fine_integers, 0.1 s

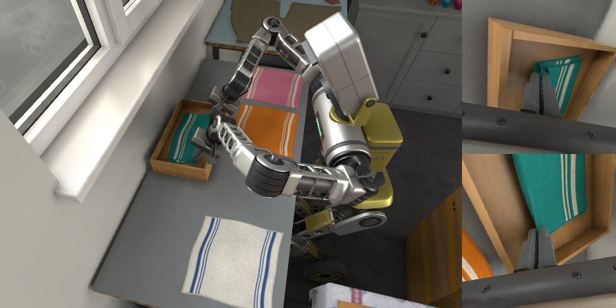R 472 -202 67, 50 -11 -86, 84 -19 51, 2. L 520 5 67, 50 -12 -86, 84 -19 51, 2. Base. Camera 393 681 931, 0 -62 -78, -100 0 0
47231,-20242,6733,21003,16787,4648,229,51984,529,6693,21003,16723,4557,234,0,0,0

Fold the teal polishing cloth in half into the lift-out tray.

46638,-20146,6337,21041,16839,4594,0,51393,618,6299,21114,16781,4552,0,-20,0,0
